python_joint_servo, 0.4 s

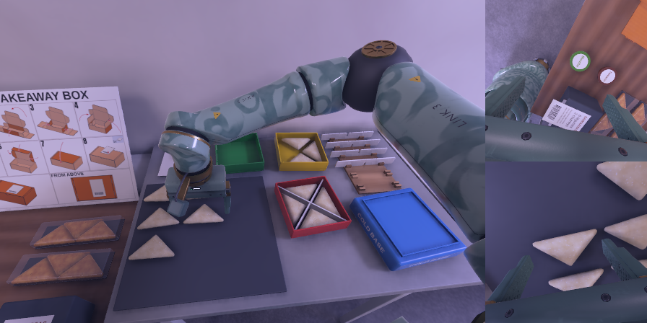R joints 108 17 -108 100 -112 86 -107, 473 -39 39, -1 1 -100, 29 96 1, 97. L joints 127 108 -98 138 148 -135 -9, 286 429 155, -1 0 -100, 100 0 -1, 110. Torso joints 236. Base. Head -21 46. Camera 187 -28 471, 65 -25 -71, -35 -94 0
right.servo_j([1.883, 0.303, -1.893, 1.743, -1.956, 1.496, -1.864])
right.gripper.move(0.097)
left.servo_j([2.222, 1.890, -1.709, 2.404, 2.578, -2.361, -0.149])
left.gripper.move(0.110)
torso.move(0.236)
base.move(0.000, 0.000, 0.000)
head.move(-0.358, 0.795)

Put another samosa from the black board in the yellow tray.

right.servo_j([1.855, 0.298, -1.907, 1.772, -1.990, 1.472, -1.809])
head.move(-0.355, 0.795)
